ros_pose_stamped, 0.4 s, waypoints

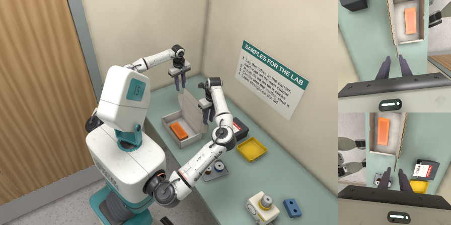R 541 -53 216, 0 0 -100, 97 -26 0, 28. L 629 240 227, 6 -6 -100, -97 25 -8, 31. Base. Camera -240 -553 1196, 49 50 -71, 72 -70 0
right_pose: {position: {x: 0.5409, y: -0.0529, z: 0.2158}, orientation: {x: -0.793, y: -0.610, z: 0.000, w: 0.002}}
right_gripper: {position: 0.0284}
left_pose: {position: {x: 0.6293, y: 0.2402, z: 0.2270}, orientation: {x: -0.612, y: 0.790, z: -0.042, w: 0.008}}
left_gripper: {position: 0.0311}
base: {forward: 0.0000, left: 0.0000, turn_left: 0.000}

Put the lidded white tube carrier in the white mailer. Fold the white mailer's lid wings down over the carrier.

right_pose: {position: {x: 0.5413, y: -0.0529, z: 0.2161}, orientation: {x: -0.793, y: -0.610, z: -0.001, w: 0.002}}
left_pose: {position: {x: 0.6202, y: 0.2457, z: 0.2157}, orientation: {x: -0.611, y: 0.792, z: 0.000, w: 0.000}}
base: {forward: 0.0004, left: 0.0000, turn_left: 0.000}
